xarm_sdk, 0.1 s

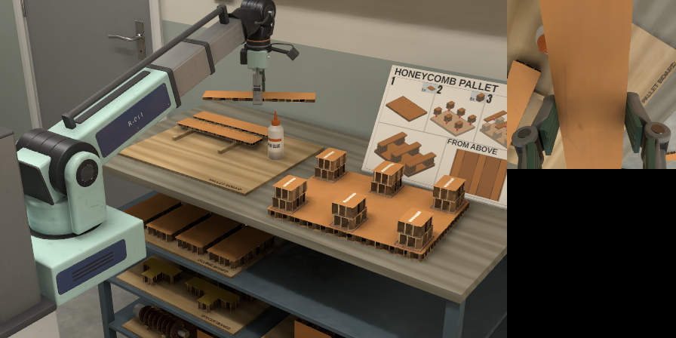R 724 24 210, 1 1 -100, -85 -53 -1, 54. Camera -731 -1151 843, 70 58 -41, 63 -78 -2
arm.set_servo_cartesian([723.7, 24.5, 210.1, -179.5, 0.3, -57.8])
arm.set_gripper_position(478)

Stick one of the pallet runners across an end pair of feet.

arm.set_servo_cartesian([718.6, -47.7, 214.5, -179.8, -0.1, -49.8])
arm.set_gripper_position(453)
